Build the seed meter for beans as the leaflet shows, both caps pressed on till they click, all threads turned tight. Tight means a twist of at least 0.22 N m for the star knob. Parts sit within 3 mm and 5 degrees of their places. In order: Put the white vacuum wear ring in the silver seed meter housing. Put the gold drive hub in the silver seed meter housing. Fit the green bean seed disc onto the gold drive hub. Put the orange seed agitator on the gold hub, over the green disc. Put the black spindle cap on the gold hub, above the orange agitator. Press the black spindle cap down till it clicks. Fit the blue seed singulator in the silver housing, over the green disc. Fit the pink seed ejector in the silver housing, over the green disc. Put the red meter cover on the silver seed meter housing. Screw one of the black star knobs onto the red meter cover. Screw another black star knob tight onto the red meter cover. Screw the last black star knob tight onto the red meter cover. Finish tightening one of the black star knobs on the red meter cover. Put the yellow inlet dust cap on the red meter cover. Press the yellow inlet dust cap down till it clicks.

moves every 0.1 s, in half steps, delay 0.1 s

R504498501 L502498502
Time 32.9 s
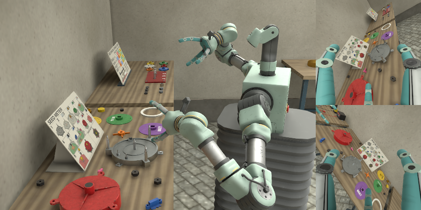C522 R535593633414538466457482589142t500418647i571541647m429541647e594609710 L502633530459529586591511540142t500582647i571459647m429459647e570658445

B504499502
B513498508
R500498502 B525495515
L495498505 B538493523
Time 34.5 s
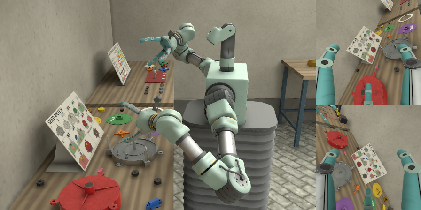C522 R490592637421538451442482579142t500418647i571541647m429541647e532608725 L475633530444529578582511556142t500582647i571459647m429459647e557659460

hold
hold
hold
hold
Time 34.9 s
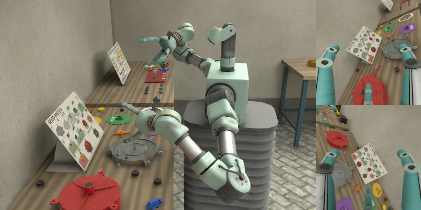C522 R488593638422539451442483579142t500418647i571541647m429541647e532609725 L473633531444529577582511556142t500582647i571459647m429459647e556658460

hold
hold
hold
hold
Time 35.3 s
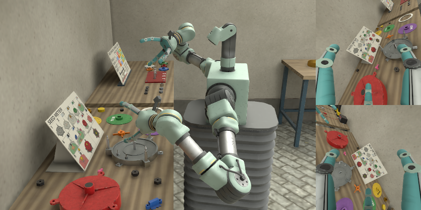C522 R489593638422538451442482579142t500418647i571541647m429541647e532608725 L474633531444529577582511556142t500582647i571459647m429459647e556659460

hold
hold
E490499
E465496
E431492
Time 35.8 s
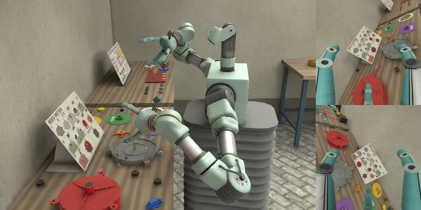C522 R488593638422539451442482579142t500418647i571541647m429541647e532609725 L474633531444529577582511556142t500582647i571459647m429459647e556659460

E400489
E383487
E385488
E408490
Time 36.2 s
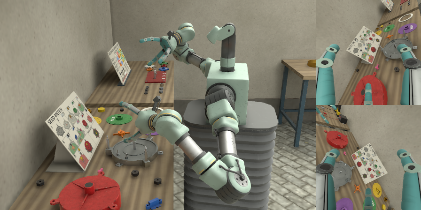C522 R488593638422538451442482579142t500418647i571541647m429541647e532609725 L474633531444529577582511556142t500582647i571459647m429459647e556659460

E442494
hold
hold
hold
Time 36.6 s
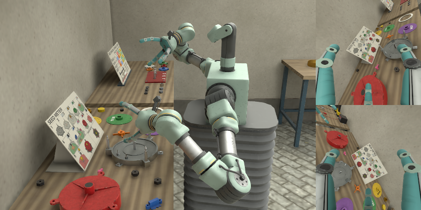C522 R488593638422538451442482579142t500418647i571541647m429541647e532609725 L474633531444529577582511556142t500582647i571459647m429459647e556659460

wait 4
R504498499
R505500497500496500500
R507502493502492499500
R511506488502488499500e503508505
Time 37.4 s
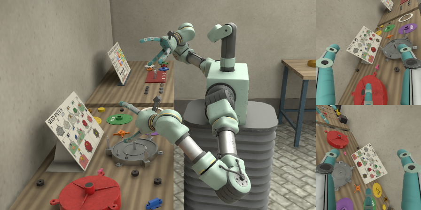C522 R488593637422539451441482579142t500418647i571541647m429541647e532609725 L474633531444529577582511556142t500582647i571459647m429459647e556659460

R513508484502484499500e506508505
R518510480501480497500e510508508
R523510474501474497500e510514510
R527510469498468497500e511516509
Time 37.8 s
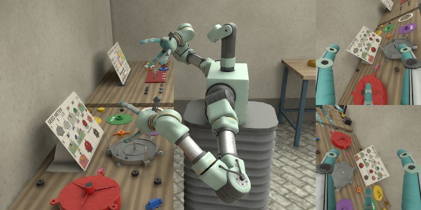C522 R490595635427540445435482574142t500418647i571541647m429541647e533610726 L474633531444529577582511556142t500582647i571459647m429459647e556659460

R531510464496464498500e511518509
R536508461492462496500e511518509
R540502460488460496500e514522513
R546496458483458497500e514520510
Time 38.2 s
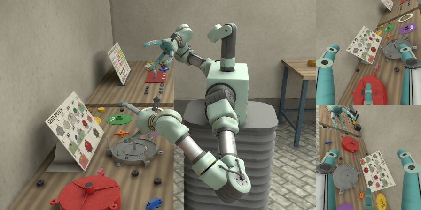C522 R495596629438540432422485561142t500418647i571541647m429541647e535612727 L474633531444529577582511556142t500582647i571459647m429459647e556658460

R550488460478456496500e517526515
R553480461473454497500e515526511
R552468466465456495500e521524512
R550454470458458495500e522524514
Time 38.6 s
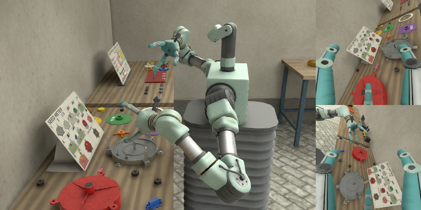C522 R502595622456533416410492543142t500418647i571541647m429541647e537615729 L474633531444529577582511556142t500582647i571459647m429459647e556658460

R545440481451464495500e524530517
R536428492443468495500e522528511
R522416504437476493500e524530513
R506408520431484492500e525530512
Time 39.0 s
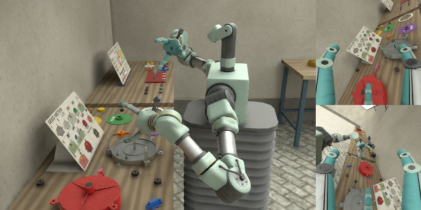C522 R509586618475511404403503526142t500418647i571541647m429541647e541619731 L474633531444529577582511556142t500582647i571459647m429459647e556658460

R488402535427494490500e526528513 Le500496500
R467400554423504487500e526528513
R444406573423514483500e529526514
R421416593423526480500
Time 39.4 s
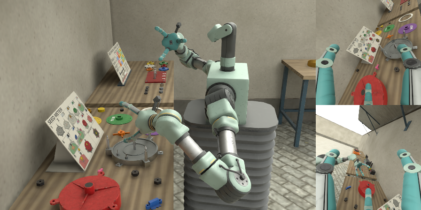C522 R507571623478477405403517518142t500418647i571541647m429541647e545622733 L474633531444529577582511556142t500582647i571459647m429459647e556659460

R400432613425536476500
R385452629429546471500e530524511
R373480644433554466500e530526511
R367510655441562461500e532524512
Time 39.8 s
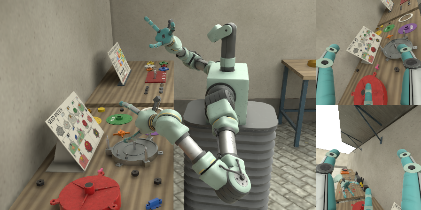C522 R492560640458447426410537524142t500418647i571541647m429541647e550626735 L474633531444529577582511556142t500582647i571459647m429459647e556658460

R364542665449570455500e531520510
R370572670457574449500e534514510
R381600672466574443500e533512509
R397624671475574439500e533514509
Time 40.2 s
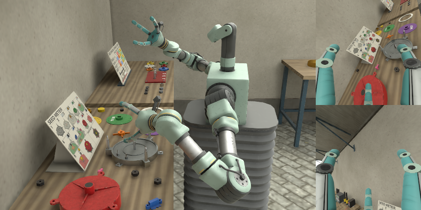C522 R471565665426445461433563539142t500418647i571541647m429541647e556628737 L474633531444529577582511556142t500582647i571459647m429459647e556658460

R415644666484572435500e529516507
R437660658491570431500e530512508
R459668648497566429500e526510506
R481672637501560428500e525506505
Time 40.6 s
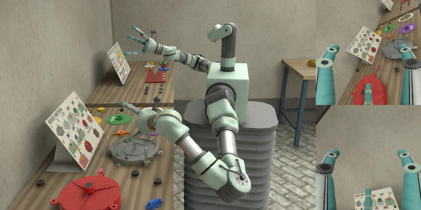C522 R456588691404472497474583550142t500418647i571541647m429541647e561630738 L474633531444529577582511556142t500582647i571459647m429459647e556658460

R501670624506554428500e522506504
R519666611509548428500e522506504
R534656598511542429500e519506504
R544644589513536430500e521504505
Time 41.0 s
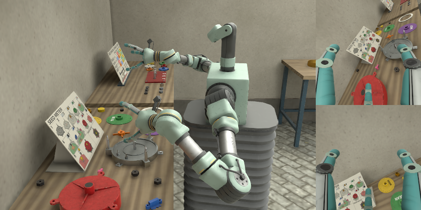C522 R456614710403507524519583553142t500418647i571541647m429541647e565631739 L474633531444529577582511556142t500582647i571459647m429459647e556658460

R554630577513530435500e519504504
R556618566514524439500e517504503
R558602555513520445500e514502503
R555588547511516449500e511504502
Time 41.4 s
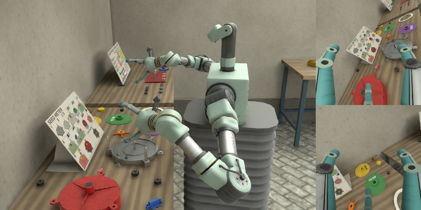C522 R463635723416536540553567553142t500418647i571541647m429541647e568632740 L474633531444529577582511556142t500582647i571459647m429459647e556658460

R552572540510512454500e508502502
R547560533507510461500e508502502
R541548525507506468500e508500502
R534534518506504477500e504502499
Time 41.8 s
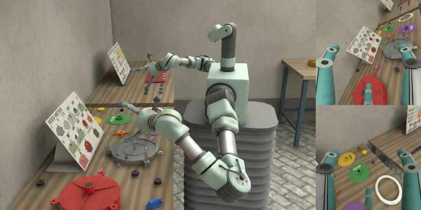C522 R471647729429552547570549552142t500418647i571541647m429541647e570632740 L474633531444529577582511556142t500582647i571459647m429459647e556659460

R525522512505502482500
R515512507
hold
hold
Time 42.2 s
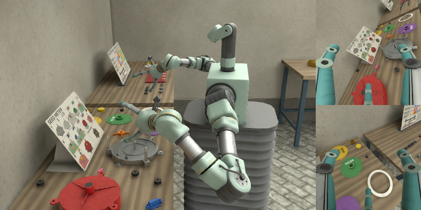C522 R475651731434557549575541552142t500418647i571541647m429541647e571632740 L474633531444529577582511556142t500582647i571459647m429459647e556658460

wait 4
R504496499
R504494499
hold
hold
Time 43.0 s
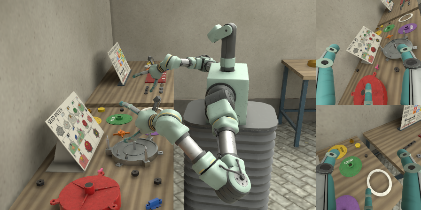C522 R475652731435557549575541552142t500418647i571541647m429541647e571632740 L474633531444529577582511556142t500582647i571459647m429459647e556658460

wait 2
Rt500498499i502501499m498501499
Rt500491495i508505495m492505495
Rt500482488i517510489m483510489
Rt500477484i521512485m479512485
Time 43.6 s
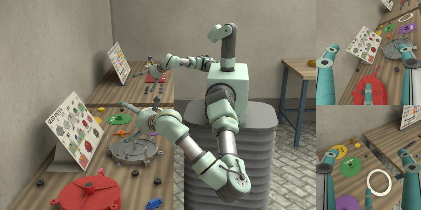C522 R475651731435557549575541552142t500413644i575543644m425543644e571632740 L474633531444529577582511556142t500582647i571459647m429459647e556658460

Rt500482485i518510486m482510486
Rt500490491i510506491m490506491
hold
hold
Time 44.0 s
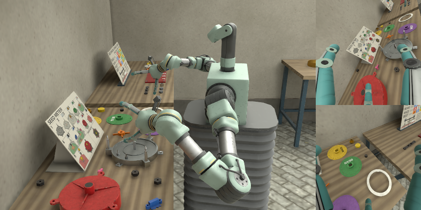C522 R475651731435557549575541552142t500392628i595555630m405555630e571632740 L474633531444529577582511556142t500582647i571459647m429459647e556658460

hold
R505510504492504496500t500509507i492495505m508495505
R507526510484506491500t500502502i497498502m503498502
R510546518475510485500t500510506i486492510m514492510
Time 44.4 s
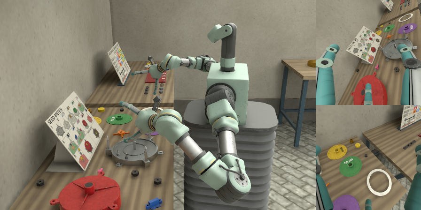C522 R475653732436560549576541550142t500396631i590552632m410552633e571632740 L474633531444529577582511556142t500582647i571459647m429459647e556658460

R510560522467514481500t500505504i496497503m504497503
R513568525462516477500t500504504i496498502m504498502
R514572527459518475500t500501502i499499500m501499500
R514574527460518474500t500499500i496498503m504498503
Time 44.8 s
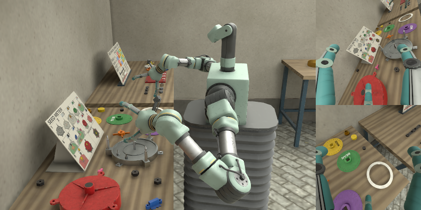C522 R477663735447574541584540537142t500401635i585549636m415549636e571632740 L474633531444529577582511556142t500582647i571459647m429459647e556658460

R514576527460520474500t500511505i481489510m519489510
R514576527462520473500t500503502i500500501m500500501
R514576527463522472500i504503497m496503497
R512576528463522472500
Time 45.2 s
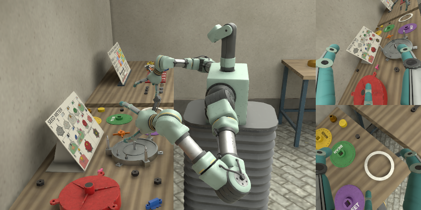C522 R479675739462588529592534520142t500405638i580546640m420546640e569634739 L474633531444529577582511556142t500582647i571459647m429459647e556658460

R512576528465522471500
R512576528467522470500
R512576528468524468500i501500500m499500500
R511576526468524468500
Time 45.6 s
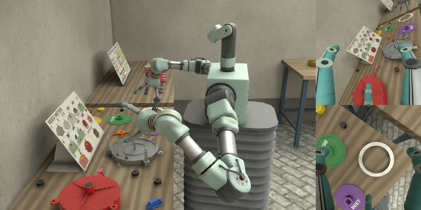C522 R481687743479596516598521504142t500404637i584549637m416549637e563637738 L474633531444529577582511556142t500582647i571459647m429459647e556658460

R511574526470524467500
R512566524475522471500
R511554519478518476500
R508536512486512483500
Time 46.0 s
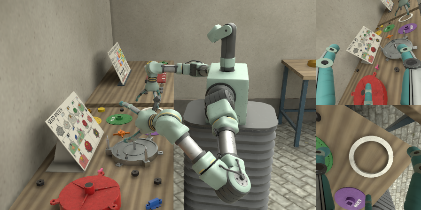C522 R483698746496600503599504490142t500403637i584549637m416549637e555640735 L474633531444529577582511556142t500582647i571459647m429459647e556658460

hold
hold
hold
hold
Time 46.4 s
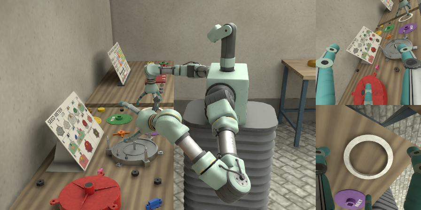C522 R483701747500600500599500487142t500403637i584549637m416549637e553641734 L474633531444529577582511556142t500582647i571459647m429459647e556659460

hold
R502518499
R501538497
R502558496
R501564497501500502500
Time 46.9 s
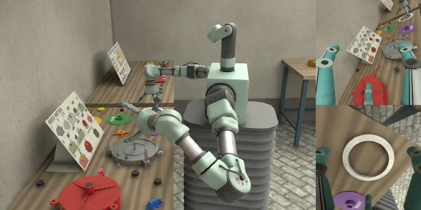C522 R483705747500600500599500487142t500403637i584549637m416549637e552643734 L474633531444529577582511556142t500582647i571459647m429459647e556659460

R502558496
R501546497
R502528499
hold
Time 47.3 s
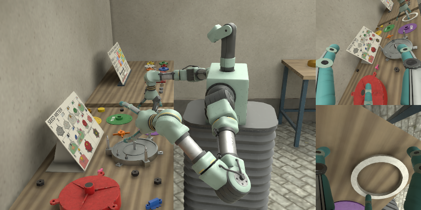C522 R483713746500600500599500487142t500403637i584549637m416549637e552647733 L474633531444529577582511556142t500582647i571459647m429459647e556659460

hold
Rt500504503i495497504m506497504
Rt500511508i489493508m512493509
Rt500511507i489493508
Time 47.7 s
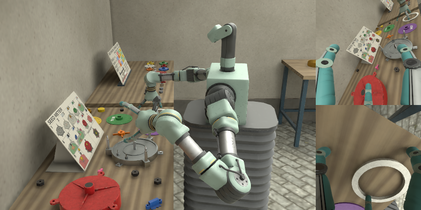C522 R483714746500600499599500487142t500408640i580546640m415549637e552647732 L474633531444529577582511556142t500582647i571459647m429459647e556658460

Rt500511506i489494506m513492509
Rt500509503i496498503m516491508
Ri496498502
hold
